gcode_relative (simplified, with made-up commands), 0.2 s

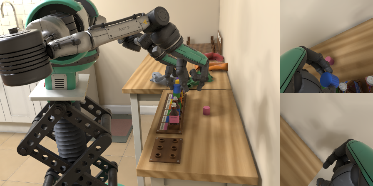R 404 -330 253, 0 1 -100, 100 0 0, 11, tips 15 29 124, 15 65 126, 6 44 74, -10 40 66, -21 39 60. L 423 -35 151, 0 0 -100, -100 2 0, 23, tips 14 -27 124, 23 -65 125, 6 -65 125, -10 -42 60, -22 -40 54. Camera 199 -1050 524, 7 93 -35, 99 -10 -7

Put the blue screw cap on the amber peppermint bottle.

T1 G91 G1 X0.0 Y0.0 Z0.0 A0.0 B0.0 C0.0 S10.1
T2 G91 G1 X-6.1 Y-3.8 Z-3.0 A0.1 B0.1 C0.6 S8.5
